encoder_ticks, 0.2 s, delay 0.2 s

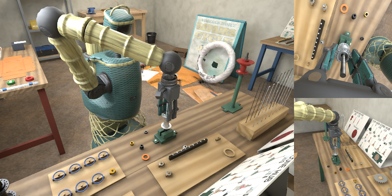R joints 159 25 32 105 -34 -71 132, 658 -165 144, 1 0 -100, -100 9 -1, 43. Torso joints 275. Base. Camera 1081 -671 622, -63 58 -52, 67 74 0
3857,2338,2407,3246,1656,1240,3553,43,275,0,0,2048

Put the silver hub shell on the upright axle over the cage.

3857,2338,2407,3246,1656,1240,3553,56,275,0,0,2048
